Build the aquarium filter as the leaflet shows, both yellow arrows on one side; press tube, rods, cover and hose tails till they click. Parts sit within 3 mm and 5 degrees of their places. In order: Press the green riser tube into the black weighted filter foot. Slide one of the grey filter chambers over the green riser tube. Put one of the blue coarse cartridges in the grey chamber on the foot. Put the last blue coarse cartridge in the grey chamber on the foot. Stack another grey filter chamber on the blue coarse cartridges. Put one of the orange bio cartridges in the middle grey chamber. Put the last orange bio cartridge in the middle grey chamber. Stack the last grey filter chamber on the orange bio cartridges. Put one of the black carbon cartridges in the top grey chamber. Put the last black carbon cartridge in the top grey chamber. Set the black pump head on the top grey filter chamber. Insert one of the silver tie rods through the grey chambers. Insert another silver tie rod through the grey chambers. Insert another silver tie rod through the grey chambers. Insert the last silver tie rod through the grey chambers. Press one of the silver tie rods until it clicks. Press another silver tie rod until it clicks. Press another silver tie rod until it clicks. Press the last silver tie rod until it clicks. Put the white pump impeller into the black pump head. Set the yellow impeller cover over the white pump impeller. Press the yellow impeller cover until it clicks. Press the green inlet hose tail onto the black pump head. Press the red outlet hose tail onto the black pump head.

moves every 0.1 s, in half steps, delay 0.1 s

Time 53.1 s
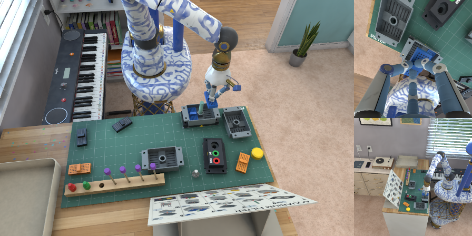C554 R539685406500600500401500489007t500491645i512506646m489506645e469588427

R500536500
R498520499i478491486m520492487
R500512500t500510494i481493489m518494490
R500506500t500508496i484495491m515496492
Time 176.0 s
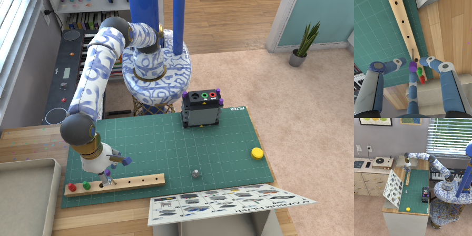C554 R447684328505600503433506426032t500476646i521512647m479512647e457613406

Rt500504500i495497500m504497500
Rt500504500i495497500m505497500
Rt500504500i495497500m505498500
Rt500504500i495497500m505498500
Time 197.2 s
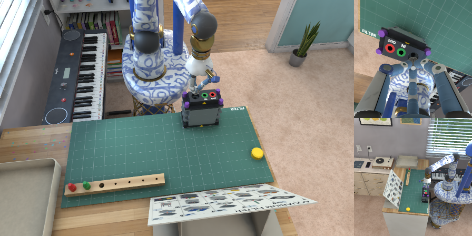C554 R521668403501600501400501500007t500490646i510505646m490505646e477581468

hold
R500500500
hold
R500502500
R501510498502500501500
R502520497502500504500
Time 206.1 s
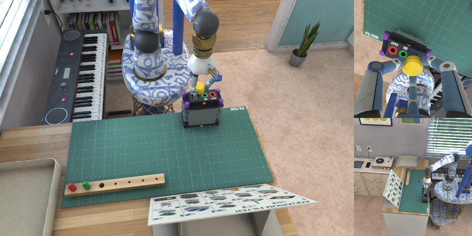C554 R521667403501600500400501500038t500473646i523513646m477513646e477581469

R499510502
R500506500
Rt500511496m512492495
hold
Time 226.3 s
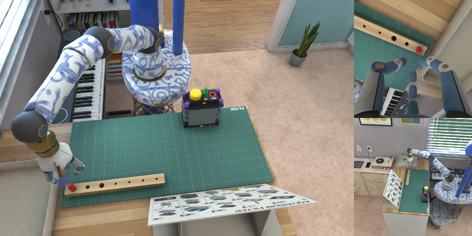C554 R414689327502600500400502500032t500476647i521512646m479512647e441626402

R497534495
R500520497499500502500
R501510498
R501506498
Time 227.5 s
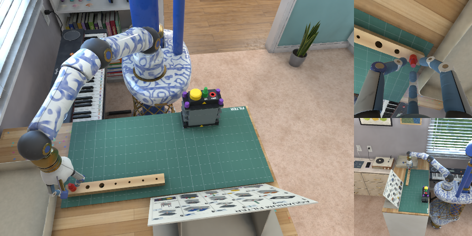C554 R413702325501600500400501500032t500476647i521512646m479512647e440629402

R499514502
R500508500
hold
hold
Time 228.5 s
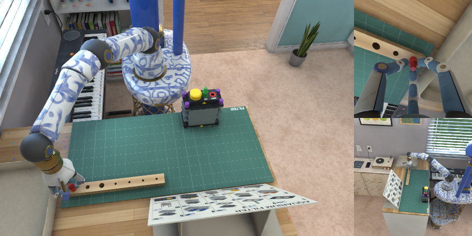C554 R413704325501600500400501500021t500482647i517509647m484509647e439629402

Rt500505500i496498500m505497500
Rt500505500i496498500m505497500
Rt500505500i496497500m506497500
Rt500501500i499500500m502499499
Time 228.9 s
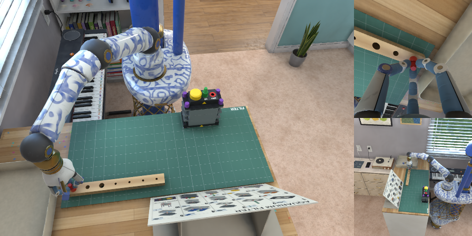C554 R413704326501600500400501500011t500487647i513507647m489506648e439629402

Rt500505497i494497496m507496495
Rt500509495i489494493m512493492
Rt500512493i486492491m515491490
R500486500t500511494m514492491
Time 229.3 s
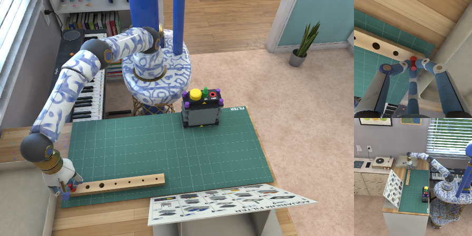C554 R413704326501600500400501500008t500488647i512507646m490505647e439629402

R500462500t500508496i489493494m512494493
R508430506t500506497i491494495m510495495
R520404513
R540394527
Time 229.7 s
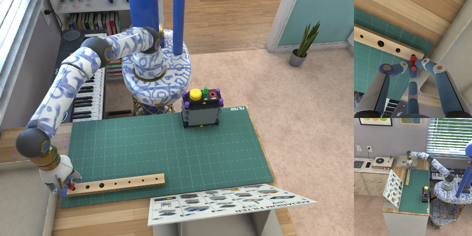C554 R414693326501600499400501500008t500488646i512507646m490505647e441623404

R562398541t500508496i489494494m511494493
R582412555t500509495i488494493m513493492
R594430562t500510495i487493493m514492492
R603446566m514493492
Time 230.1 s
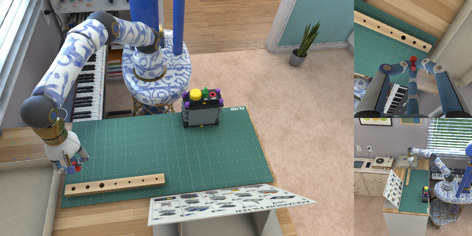C554 R429673335500600499400500500008t500489646i512507646m491505646e451604417

R606458569
R609464571e544444573
R609466571e540452572
R611468570
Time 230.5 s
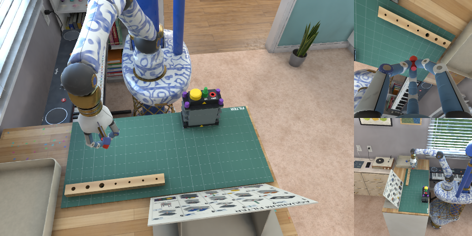C554 R452663350500600499400500500008t500489646i512507646m491505646e461591434

R612468571
R609468571
R609468571
R609470571
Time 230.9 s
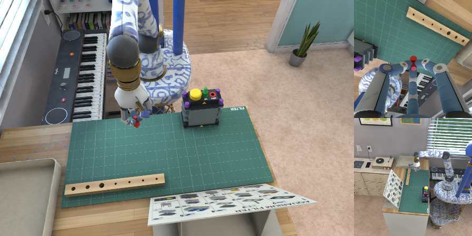C554 R475656366501600499400501500008t500489646i512507646m491505646e470584449

R611470570
R611468570
R609468571
R612472571
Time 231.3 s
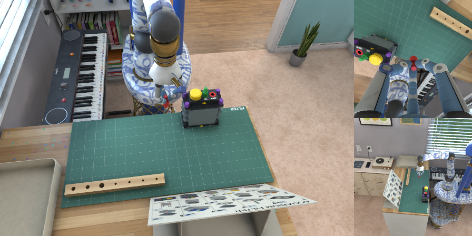C554 R499649381501600499400501500008t500489646i512507646m491505646e475582460

R612476571
R611490570
R609510571
R597536561i486492492
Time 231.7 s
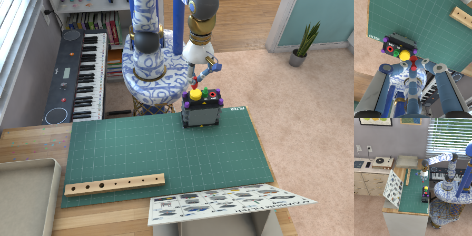C554 R523646396500600500400500500008t500489646i512507646m491505646e477582464

R574566546
R546576526
R521564512
R508546503
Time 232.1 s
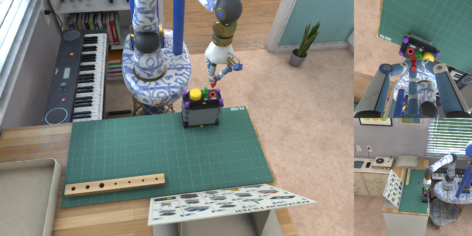C554 R537659405500600501400500500008t500489646i512507646m491505646e479582460

R502528501
R500516500t500508496i488493494m512495494
R500508500t500507497i490494495m510496495
R498504499
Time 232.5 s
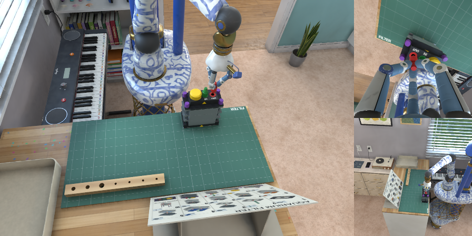C554 R538665405501600501400501500008t500489646i512507646m491505647e479582459

hold
hold
hold
R502508501503498502500
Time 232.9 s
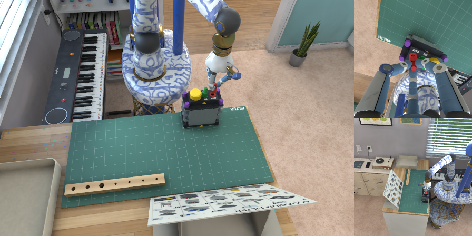C554 R538666405501600501400501500008t500489646i512507646m491506647e479582459

R500516503505498504500
R499520502503500505500
R499518502
R502510501500500500500
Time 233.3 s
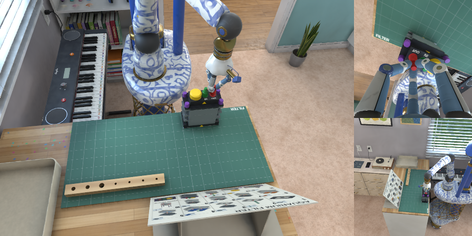C554 R537669406498600503400498500008t500489646i512507646m491506647e480583456

hold
hold
R498512499t501510495i486492492m513493492
R498522499t501520487i473486480m526486480
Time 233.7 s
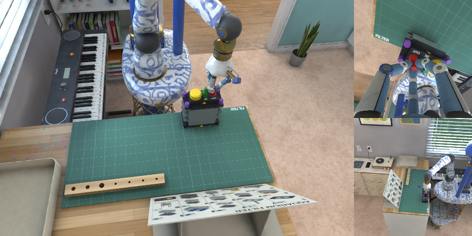C554 R538671406498600503400498500008t500489646i512507646m491506647e480583455

R499526502t501530478i463479465m536479465
R500532500t501535472i458476455m541476454
R500532500t500537467i456475448m543475445
R498528499t500540463i454474441m545474438
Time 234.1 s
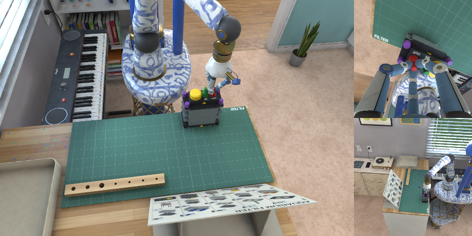C554 R538672406498600502400498500007t500490645i512507646m491505646e481583455

R498516499t500538466i455474445m544474442
R498502499t500537467i455475446m543475445
R498498499i455474444
Rt500538466m543476444
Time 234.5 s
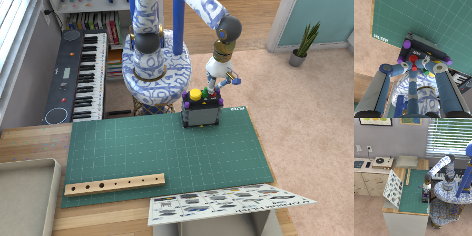C554 R538671406498600502400498499005t500491644i512507645m492504645e480583456

Rt500538465i455474443m543476442
Rt500539464i454474442m544476441
Rt500526479i462479462m536480461
Rt500496496i491495491m510495489
Rt500481497i513507498m487507499
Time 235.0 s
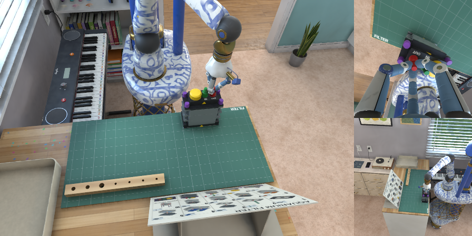C554 R537671406498600502400498500007t500488644i512505645m492503644e480583455

Rt500482495i512509497m487508498
Rt500484499i515512499m488509497
Rt500500504i504504503m492506502
Rt500507506i497498504m499502504
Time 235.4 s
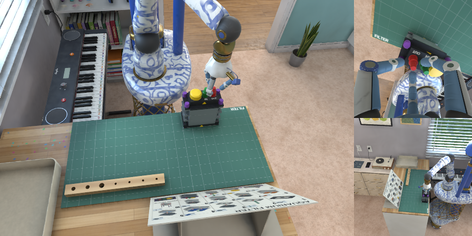C554 R537671406498600503400498500040t500471642i526516643m479512641e480583455

Ri493495504m502499505
Rt500505502
hold
Ri498499500
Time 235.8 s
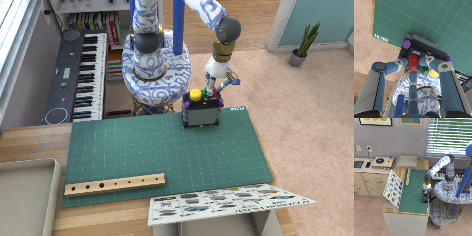C554 R537671406498600503400498500027t500479647i519511647m481511646e480583455

hold
hold
R500478500t500494500i505503500m495503500
R498456503t500488500i510506500m490505500
R486436514t500484500i514508500m487508500
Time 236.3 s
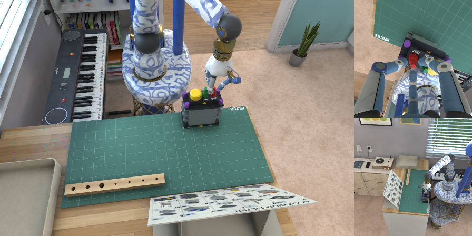C554 R537667406498600503400499500037t500473647i523513647m477513646e480583457

R473426527
R456434542
R450450550502500501500
R455472544
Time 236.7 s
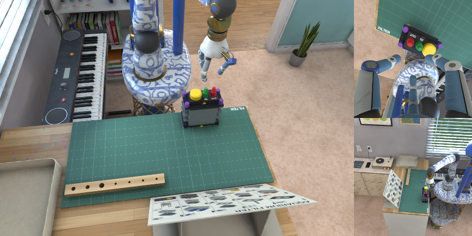C554 R529653414499600502400499500060t500462647i533519647m468519646e477581474

R471488530e500504551
R486498514
R495500503
hold
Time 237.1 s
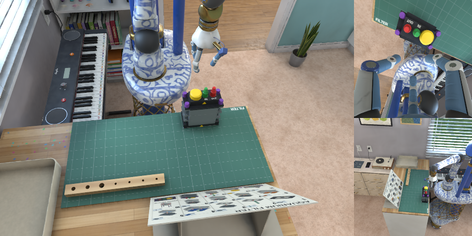C554 R525651418499600503400499500060t500462647i533519647m467519646e477582481

hold
hold
hold
R500500500
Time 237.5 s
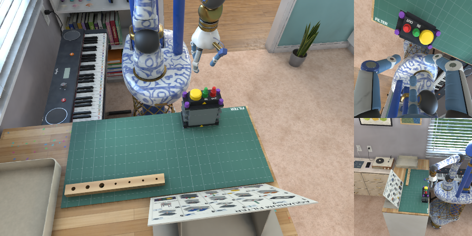C554 R525651418499600503400499500060t500462647i533519647m467519646e477582481

hold
hold
hold
hold
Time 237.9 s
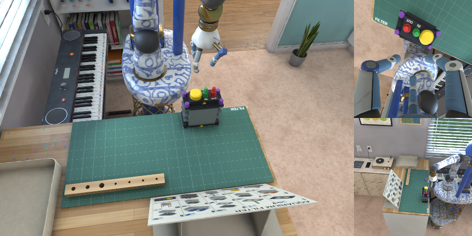C554 R525651418499600503400499500060t500462647i533519647m467519646e477582481

done
